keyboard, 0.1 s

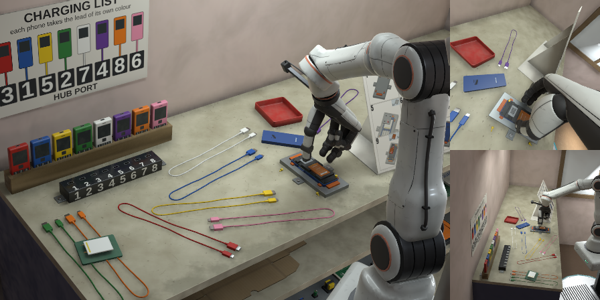R 322 1076 1576, -21 97 -12, 77 24 59, 54, tips 20 37 177, 30 110 179, 6 115 182, -14 58 88, -30 57 79. Camera 1139, 5 57 82, 100 -8 0

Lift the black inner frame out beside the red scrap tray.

> f2 s1 i2 l3 thumb 0 -3 1 index 0 3 0 middle 0 4 1
